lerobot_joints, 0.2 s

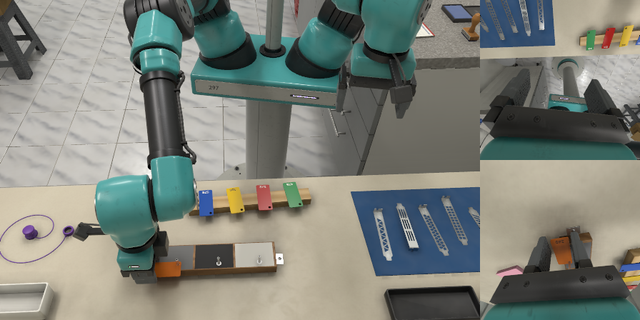R joints -11 68 52 -22 65 98, 823 -133 36, 0 0 -100, -98 -21 0, 36. L joints -14 21 106 -22 61 26, 563 233 265, 0 0 -100, 0 -100 0, 94. Camera 1155 108 703, -68 -13 -72, -18 98 -1
{"right_j1.pos": -10.6, "right_j2.pos": 68.4, "right_j3.pos": 51.5, "right_j4.pos": -21.6, "right_j5.pos": 65.3, "right_j6.pos": 98.4, "right_grip.pos": 39, "left_j1.pos": -14.1, "left_j2.pos": 20.9, "left_j3.pos": 105.7, "left_j4.pos": -22.4, "left_j5.pos": 60.5, "left_j6.pos": 26.5, "left_grip.pos": 100}

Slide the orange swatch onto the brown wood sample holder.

{"right_j1.pos": -10.5, "right_j2.pos": 68.5, "right_j3.pos": 51.7, "right_j4.pos": -21.7, "right_j5.pos": 64.9, "right_j6.pos": 98.4, "right_grip.pos": 39, "left_j1.pos": -14.1, "left_j2.pos": 20.9, "left_j3.pos": 105.6, "left_j4.pos": -22.4, "left_j5.pos": 60.6, "left_j6.pos": 26.5, "left_grip.pos": 100}
